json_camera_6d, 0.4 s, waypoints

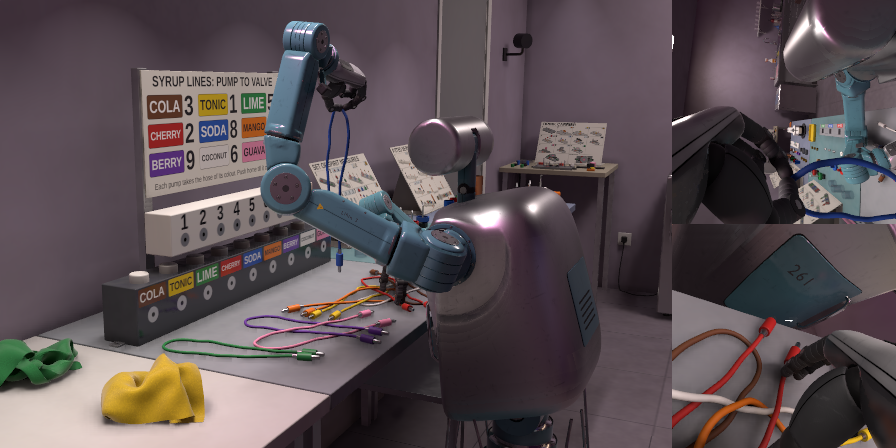R 134 166 1867, -8 99 14, 34 16 -93, 95, tips 17 -8 122, 21 97 126, 4 106 125. L 12 -239 1617, -16 62 77, -86 30 -42, 0, tips 18 -37 107, 20 -52 109, 6 -45 63. Base. Camera 520, 0 -98 -18
{"right": {"position": [0.134, 0.166, 1.867], "rotation": [0.938, 0.031, 0.344, 0.335, 0.155, -0.929], "gripper": 0.095, "thumb": [0.017, -0.008, 0.122], "index": [0.021, 0.097, 0.126], "middle": [0.004, 0.106, 0.125]}, "left": {"position": [0.012, -0.239, 1.617], "rotation": [0.491, 0.723, -0.486, -0.857, 0.300, -0.419], "gripper": 0.000, "thumb": [0.018, -0.037, 0.107], "index": [0.020, -0.052, 0.109], "middle": [0.006, -0.045, 0.063]}, "base": [0.000, 0.000, 0.000]}

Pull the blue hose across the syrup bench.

{"right": {"position": [0.136, 0.149, 1.873], "rotation": [0.965, 0.036, 0.260, 0.252, 0.148, -0.956], "gripper": 0.094, "thumb": [0.018, -0.008, 0.123], "index": [0.021, 0.096, 0.126], "middle": [0.004, 0.106, 0.125]}, "left": {"position": [0.012, -0.239, 1.617], "rotation": [0.491, 0.724, -0.485, -0.857, 0.300, -0.419], "gripper": 0.001, "thumb": [0.019, -0.047, 0.102], "index": [0.021, -0.042, 0.102], "middle": [0.006, -0.044, 0.063]}, "base": [0.000, 0.000, 0.000]}
